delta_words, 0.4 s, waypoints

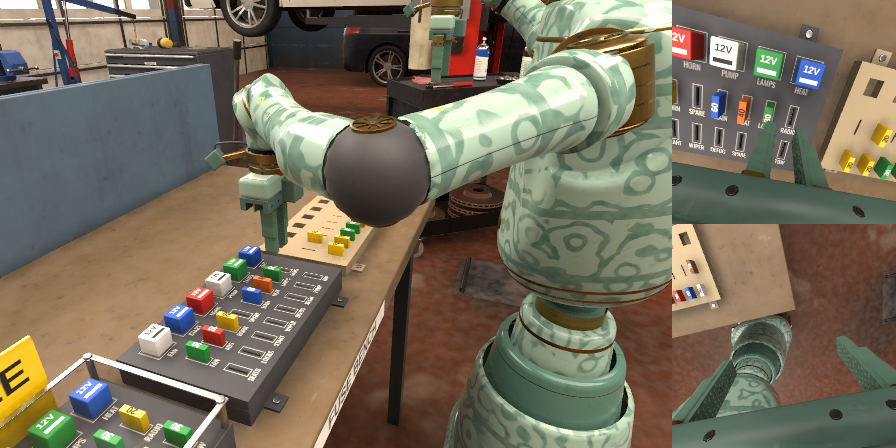R 239 127 1065, 0 100 0, 36 0 93, 110. L -98 326 621, 0 100 0, 36 0 93, 20. Base. Camera 427, 0 43 90, 100 1 0

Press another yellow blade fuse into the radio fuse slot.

R right 0 L right 49 down 10 away 129 tipaway 0 B500500500
